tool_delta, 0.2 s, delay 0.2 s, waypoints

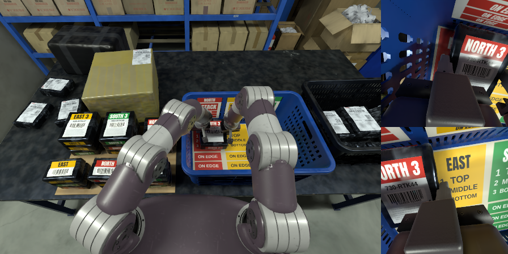R 213 835 542, 11 96 26, 99 -12 5, 0. L 43 823 547, -6 95 29, 100 5 4, 0. Base. Head 0 55. Camera 890, 0 82 57, 100 0 0

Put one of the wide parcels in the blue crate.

R498502501520489505500 L507498474500500500500 B500500499
